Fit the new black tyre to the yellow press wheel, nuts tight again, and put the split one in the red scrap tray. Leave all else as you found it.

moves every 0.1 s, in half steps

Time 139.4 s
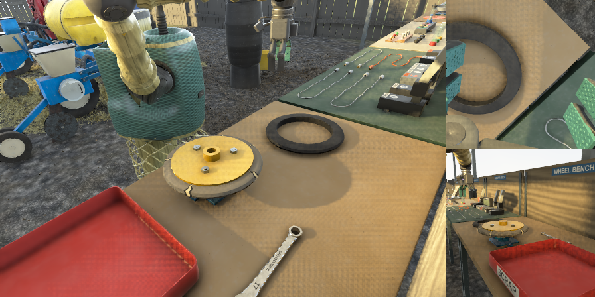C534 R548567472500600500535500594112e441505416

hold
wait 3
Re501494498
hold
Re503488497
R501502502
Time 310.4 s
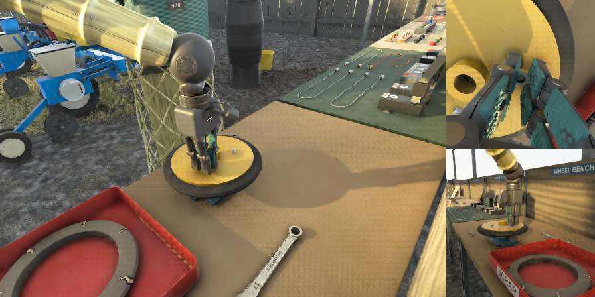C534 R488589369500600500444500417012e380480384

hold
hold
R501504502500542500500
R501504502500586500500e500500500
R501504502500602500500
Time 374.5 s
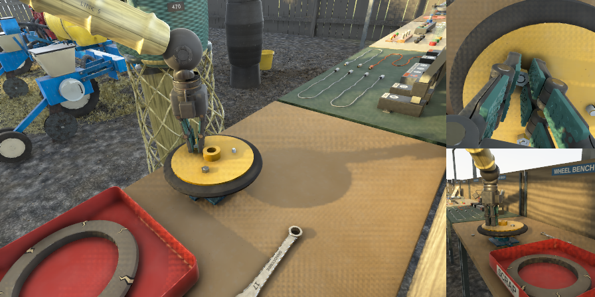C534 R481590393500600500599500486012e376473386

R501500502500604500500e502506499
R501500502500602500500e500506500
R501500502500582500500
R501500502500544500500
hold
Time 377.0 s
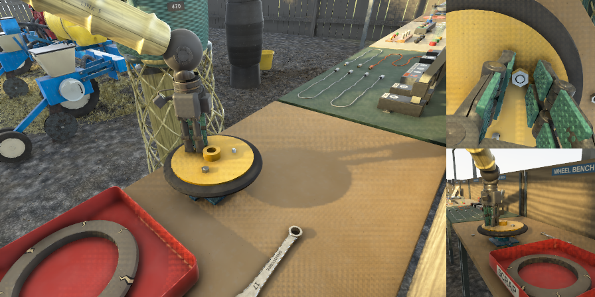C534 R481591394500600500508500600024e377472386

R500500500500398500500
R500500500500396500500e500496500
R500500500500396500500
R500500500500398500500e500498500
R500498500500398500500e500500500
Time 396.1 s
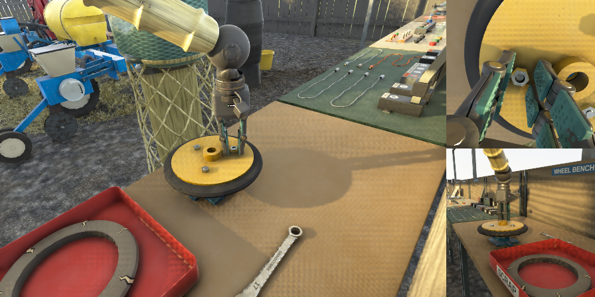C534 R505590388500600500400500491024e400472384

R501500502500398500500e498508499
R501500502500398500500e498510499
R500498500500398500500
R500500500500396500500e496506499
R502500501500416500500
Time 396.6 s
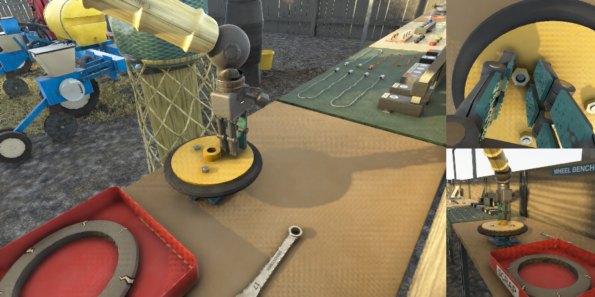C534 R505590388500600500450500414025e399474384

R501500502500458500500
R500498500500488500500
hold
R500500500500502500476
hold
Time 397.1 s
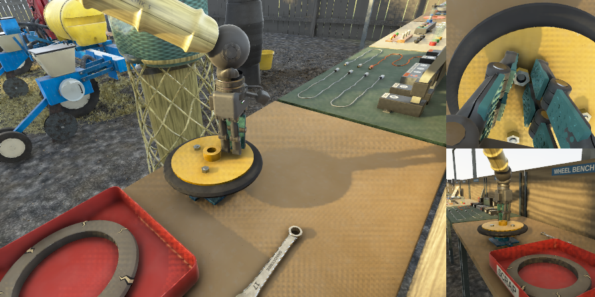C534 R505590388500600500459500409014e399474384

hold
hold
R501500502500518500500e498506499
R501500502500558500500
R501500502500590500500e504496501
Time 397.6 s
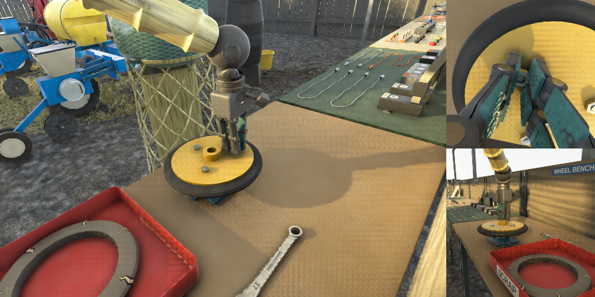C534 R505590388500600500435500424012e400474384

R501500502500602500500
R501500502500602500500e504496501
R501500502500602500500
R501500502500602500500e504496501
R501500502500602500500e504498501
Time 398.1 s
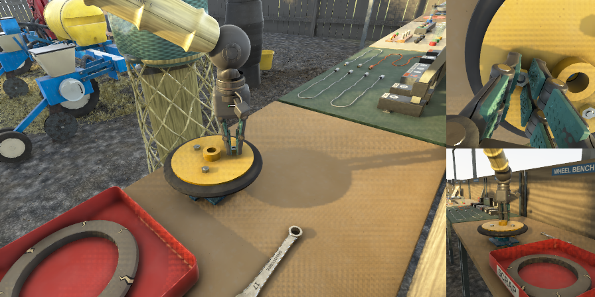C534 R505590388500600500400500509012e401472384

R501500502500604500500
R501500502500602500500e502490501
R501500502500602500500e504496501
R501500502500604500500e502492501
R501500502500604500500e502492501
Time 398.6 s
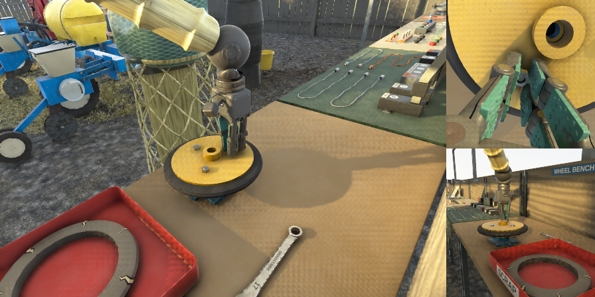C534 R505590388500600500451500587012e402470385

R501500502500602500500
R501500502500602500500e507488502
R501500502500602500500e507490502
R501500502500602500500e507490502
R501500502500602500500e509488503
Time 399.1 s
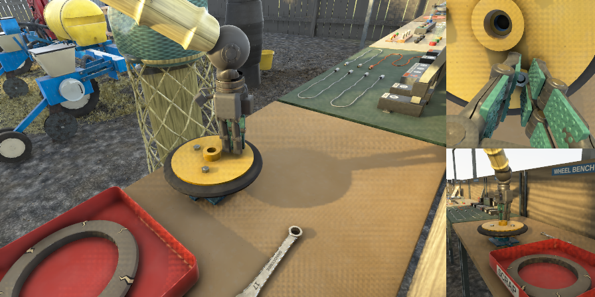C534 R505590388501600500543500590012e404467385

R501500502501602502500e509488503
R501500502501602502500e511490503
R501500502501602502500e511486503
R501500502501602502500e514484504
R501500502501604502500e512484505
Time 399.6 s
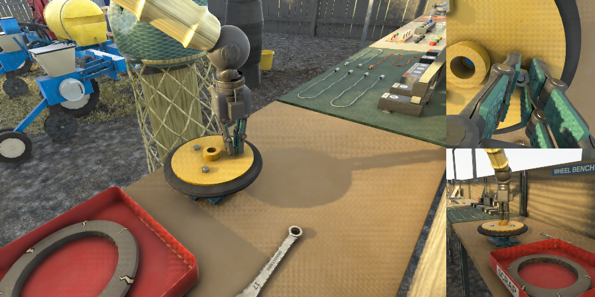C534 R505590388501600500599499517012e406463386

R501500502501604502500e512486505
R501500502501602502500e514486504
R501500502501602502500
R501500502500602500500e514480506
R500500500500592500500
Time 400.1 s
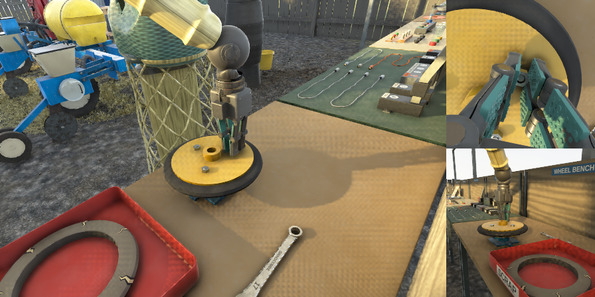C534 R505590388501600500571499430012e410458388

R500500500501556502500
R500500500501520502500
hold
hold
R500500500500500500512
Re495508497
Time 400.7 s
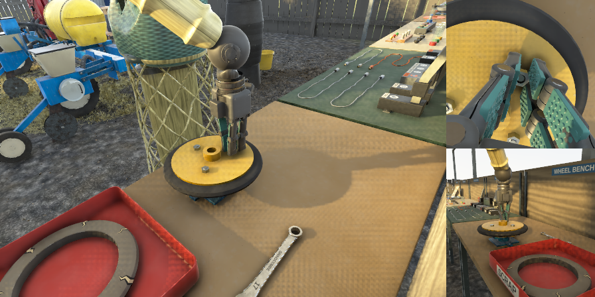C534 R505590388500600500558499419013e411456388

hold
hold
R501498502500490500500
R501498502500452500500
R501500502500416500500e490518495
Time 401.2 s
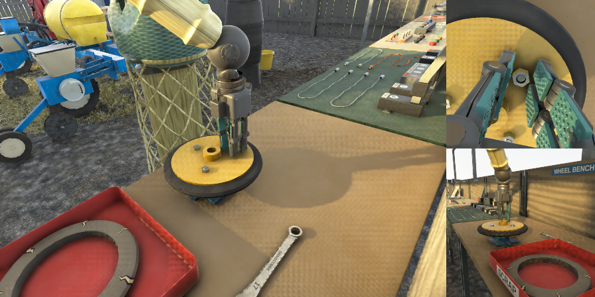C534 R505590388500600500570500429024e410458388

R500500500500400500500e483524493
R500500500500398500500e483524493
R500500500500398500500
R502500501500398500500e488516495
R501500502500398500500e488518495
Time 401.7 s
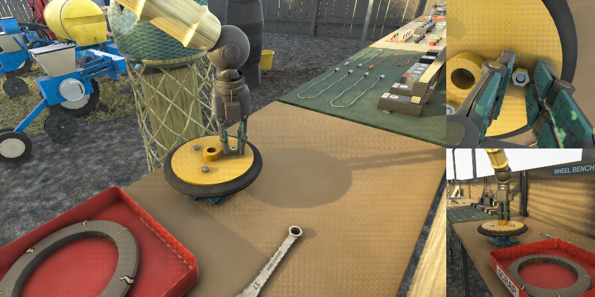C534 R505590388500600500599500515024e406463386

R498500501501398502500e488518495
R500500500500398500500
R500500500500398500500e491514497
R501498502500398500500
R501500502500398500500e491514497
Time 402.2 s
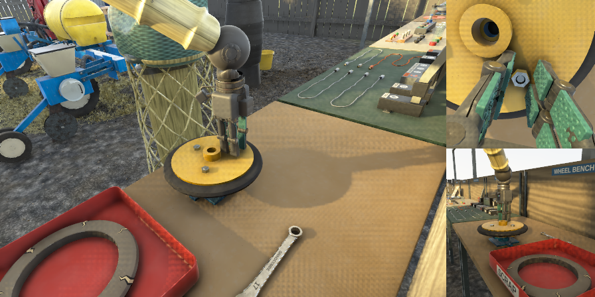C534 R505590388500600500545500589024e404467385

R500500500500396500500
R500502500500396500500e491516497
R502498499500398500500
R501500502500398500500e493512498
R500500500500398500500
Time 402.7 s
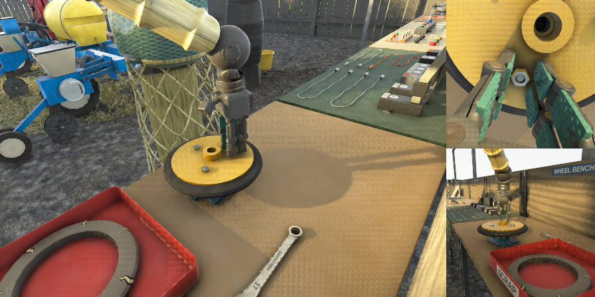C534 R505590388500600500452500588024e402470385

R500500500500398500500e493512498
R500498500500398500500
R501500502500398500500e493512498
R501500502500396500500
R500500500500396500500e493512498
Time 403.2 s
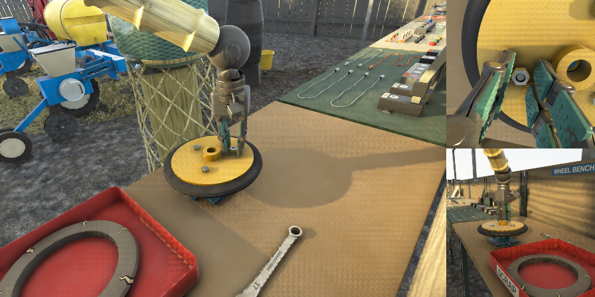C534 R505590388500600500401500511025e401472384

R502500499500398500500
R500500500500398500500e498510499
R501500502500398500500
R501500502500398500500e498510499
R500498500500400500500
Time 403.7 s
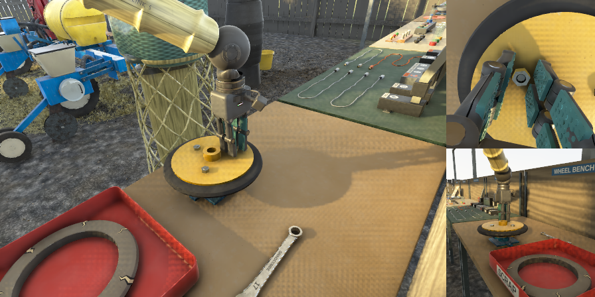C534 R505590388500600500433500425024e400474384

R500500500500432500500e496506499
R500500500500472500500
hold
R500498500500500500476
hold
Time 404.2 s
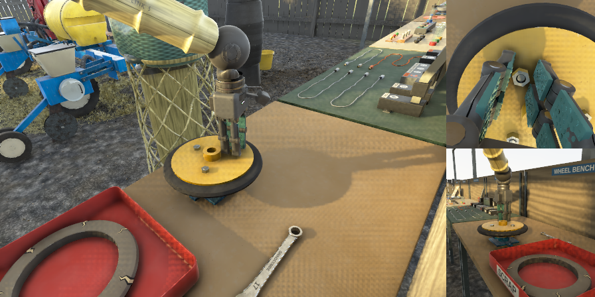C534 R505590388500600500460500409022e399475384

hold
hold
R501500502500504500500
R501500502500536500500
R501500502500574500500e500498500
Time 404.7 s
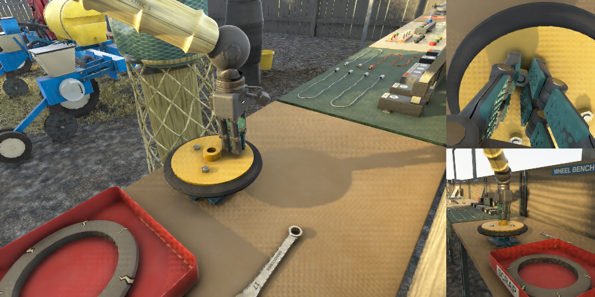C534 R505590388500600500450500414012e400474384

R501500502500596500500
R501500502500602500500e504494501
R501500502500602500500e504496501
R501500502500602500500e504496501
R501500502500602500500e504496501
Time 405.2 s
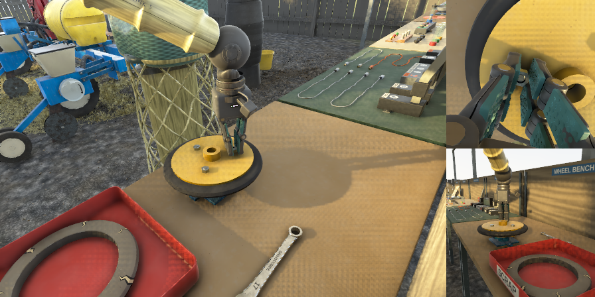C534 R505590388500600500401500488012e400473384

R501500502500602500500
R501500502500604500500e502492501
R501500502500604500500
R501500502500602500500e502492501
R501500502498602501500e504496501
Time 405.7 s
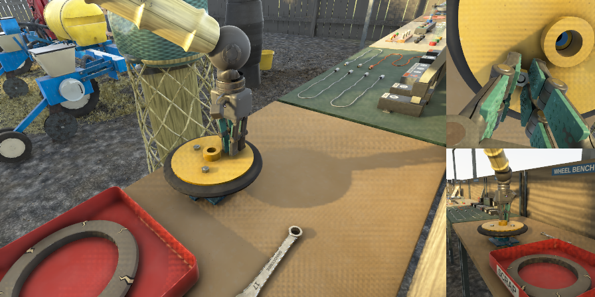C534 R505590388500600500434500575012e402471384

R501500502498602501500
R501500502500602500500e507488502
R501500502500602500500e507490502
R501500502498602501500e507490502
R501500502498602501500
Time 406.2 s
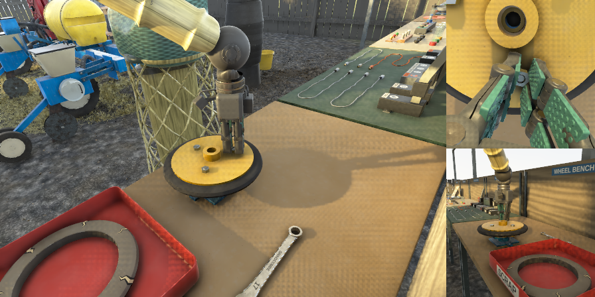C534 R505590388500600500523500597012e403468385

R501500502500602500500e511490503
R501500502500602500500e507490502
R501500502498602501500e509486503
R501500502501604502500
R501500502501604502500e514486504
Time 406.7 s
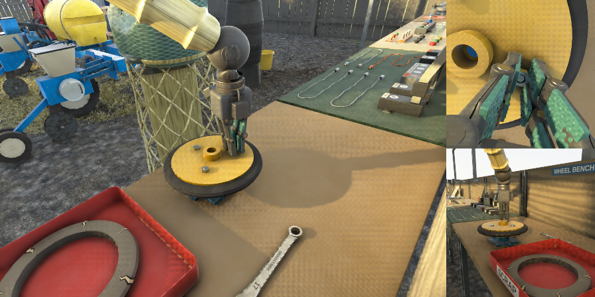C534 R505590388500600500593500537012e406464386

R501500502500602500500e509488503
R501500502500602500500e512484505
R500500500501602502500e516482506
R501500502500602500500e512484505
R501500502500602500500e514482506
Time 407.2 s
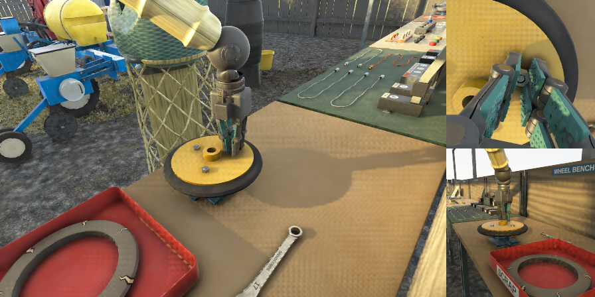C534 R505590388500600500584500445012e409460387

R500500500501580502500
R500500500501540502500e507494502
hold
hold
hold
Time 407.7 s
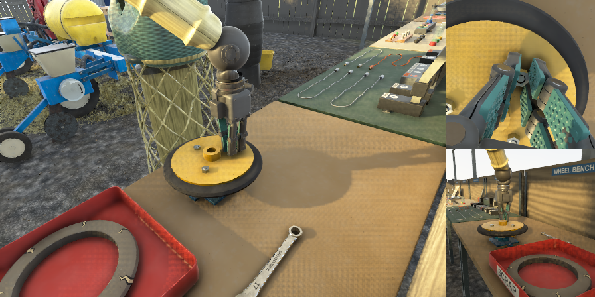C534 R505590388500600500558500419012e410458388

R500500500500500500512
hold
hold
hold
R501498502500476500500
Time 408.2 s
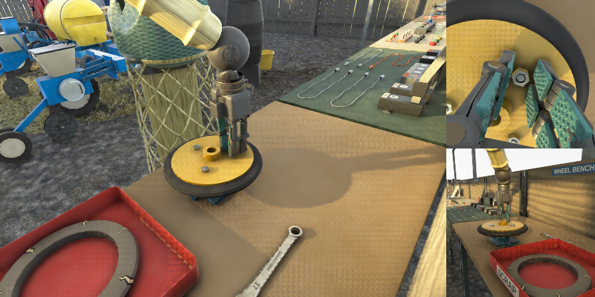C534 R505590388500600500558500419024e410458388

R501500502500436500500e493514496
R501500502500408500500e488522493
R500500500500400500500e486520494
R500500500500398500500e486518494
R500500500500398500500e488518495
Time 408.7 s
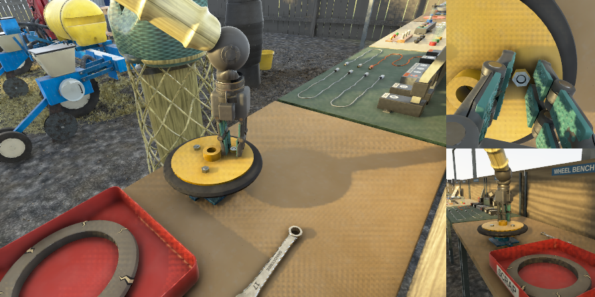C534 R505590388500600500599500484024e407462386

R500500500500396500500e488518495
R501500502500396500500e488518495
R501498502500398500500
R500500500500398500500e495512497
R500500500500398500500e491516497
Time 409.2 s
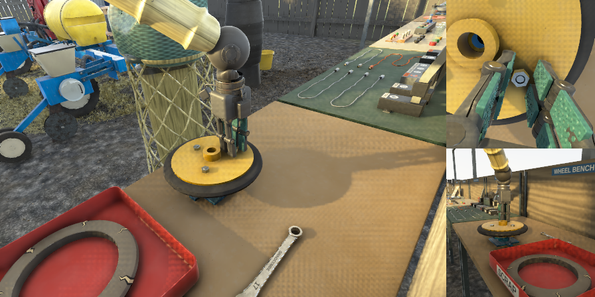C534 R505590388500600500570500572024e405466385

R500500500500398500500e491516497
R501500502500398500500e495514497
R501500502500398500500e495514497
R501500502500396500500
R500500500500396500500e493510498
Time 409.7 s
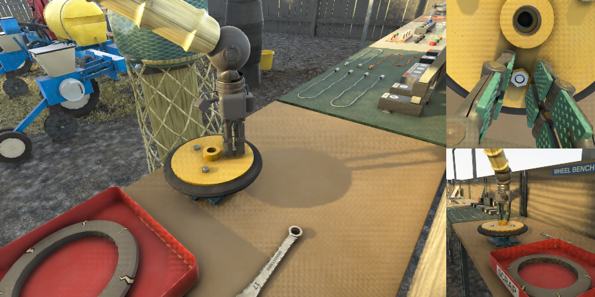C534 R505590388500600500481500598024e403469385

R500500500500398500500
R500500500500398500500e493512498
R500498500500398500500
R500500500500398500500e493510498
R502498501500398500500
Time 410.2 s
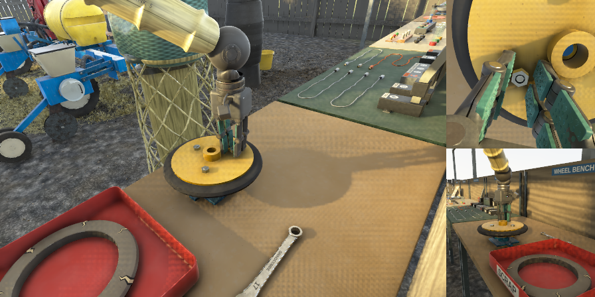C534 R505590388500600500409500541024e401472384

R501500502500398500500e491508498
R500500500500398500500
R500500500500398500500e493514498
R502498499500396500500
R501502502502398499500e498510499
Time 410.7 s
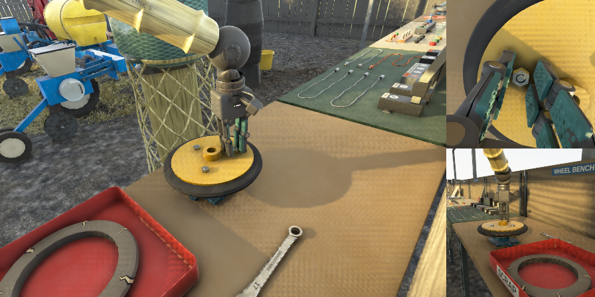C534 R505590388500600500414500449024e400474384

R501500502500398500500e496508499
R500500500500410500500
R500498500500448500500
hold
hold
